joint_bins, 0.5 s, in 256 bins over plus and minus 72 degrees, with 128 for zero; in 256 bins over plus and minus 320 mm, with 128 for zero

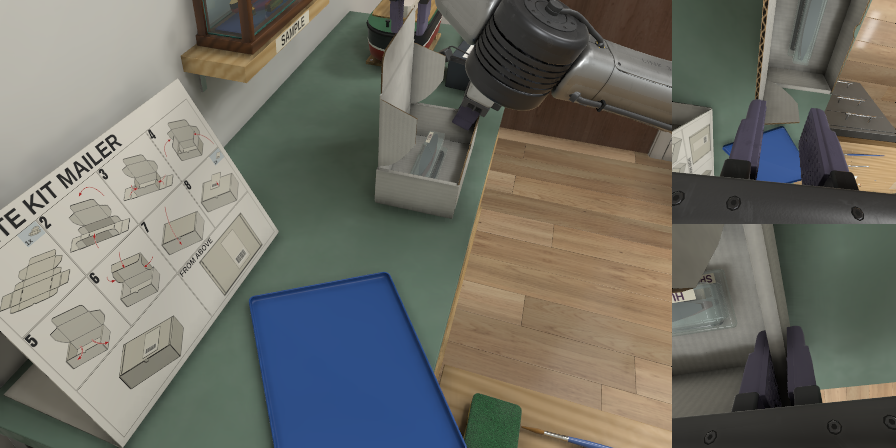R joints 112 -2 -126 97 88 -49 85, 506 86 858, 33 9 -94, 26 -96 0, 9. L joints 113 42 -93 84 107 -105 -31, 559 266 1105, -3 -1 -100, -97 -26 3, 30. Torso joints 381. Base. Camera 158 1059 1451, 42 -62 -66, -82 -57 0

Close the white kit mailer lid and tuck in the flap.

128 128 128 128 128 128 128 18 120 128 126 127 123 135 125 81 128 128 128 128
